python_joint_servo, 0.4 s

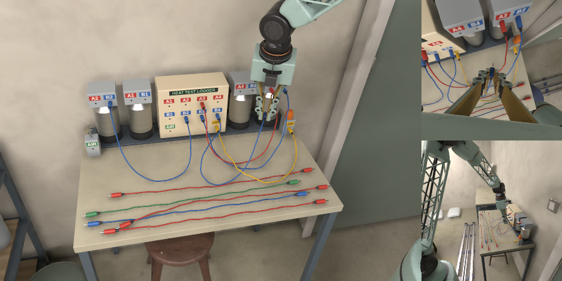R joints 56 21 114 -17 40 71, 356 -594 183, -9 -20 -98, -91 42 0, 12. Torso joints 15. Base. Camera 772 299 847, -20 -75 -63, -97 22 4
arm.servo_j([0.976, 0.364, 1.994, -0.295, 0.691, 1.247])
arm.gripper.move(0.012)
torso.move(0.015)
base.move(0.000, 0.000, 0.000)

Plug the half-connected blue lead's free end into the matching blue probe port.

arm.servo_j([1.035, 0.372, 1.930, -0.223, 0.671, 0.842])
arm.gripper.move(0.000)
